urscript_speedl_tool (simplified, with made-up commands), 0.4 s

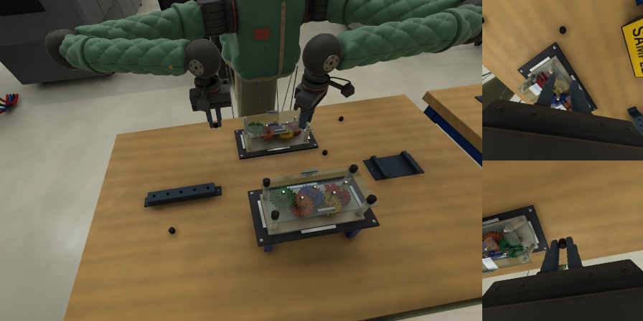R -107 471 520, 0 100 0, -99 0 -15, 15. L 176 468 509, 0 100 0, -61 0 -79, 28. Camera 587, -4 79 61, 100 5 0

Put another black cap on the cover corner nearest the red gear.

right: speedl(in_tool([-0.067, -0.191, -0.017, 0.00, 0.00, 0.00]), a=5)
right: rq_move(255)
left: speedl(in_tool([0.077, -0.019, 0.030, 0.00, -0.01, 0.70]), a=5)
left: rq_move(189)
